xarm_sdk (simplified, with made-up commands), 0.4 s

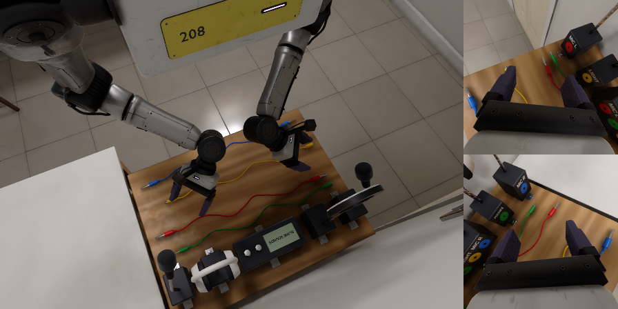R 155 -163 110, 50 -62 -61, -77 -63 1, 82. L 154 197 110, 43 67 -60, 84 -55 -1, 81. Base. Camera 396 -144 910, -37 17 -91, 40 91 0
right.set_servo_cartesian([155.2, -162.7, 109.9, 178.8, -52.6, -49.8])
right.set_gripper_position(738)
left.set_servo_cartesian([153.7, 197.0, 109.6, -179.2, -52.8, 56.1])
left.set_gripper_position(730)
base.move(0.0, 0.0, 0.0)

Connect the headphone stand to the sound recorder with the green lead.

right.set_servo_cartesian([210.4, -180.6, 84.9, 178.9, -55.2, -65.1])
right.set_gripper_position(371)
left.set_servo_cartesian([209.0, 210.0, 85.3, -179.2, -55.2, 68.3])
left.set_gripper_position(372)
base.move(0.1, -0.1, 0.0)
